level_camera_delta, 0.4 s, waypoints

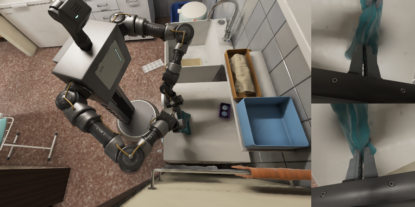R 56 930 224, 41 91 2, 91 -41 5, 5. L 51 927 326, 37 75 -56, -91 41 -5, 4. Base. Camera 1042, -11 91 40, 99 12 0

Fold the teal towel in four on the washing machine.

R476509504500500500501 L475509504501500501501 B500500500
